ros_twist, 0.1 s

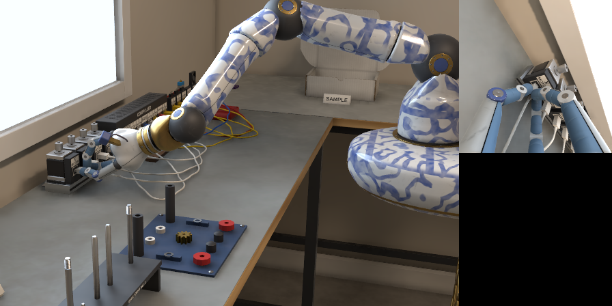R 754 266 59, 90 -1 -44, 21 -87 44, 4, tips 0 -14 145, 0 0 139, -12 9 146. Base. Camera 111 1491 527, 25 -92 -31, -96 -27 2

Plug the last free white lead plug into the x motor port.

twist: {linear: {x: -0.001, y: -0.006, z: -0.012}, angular: {x: 0.40, y: -0.32, z: -0.02}}
gripper: {position: 0.000}
thumb: {thumb_x: 0.000, thumb_y: 0.000, thumb_z: 0.000}
index: {index_x: 0.000, index_y: 0.000, index_z: 0.000}
middle: {middle_x: 0.000, middle_y: 0.000, middle_z: 0.000}
cmd_vel: {linear: {x: 0.000, y: 0.000}, angular: {z: 0.00}}
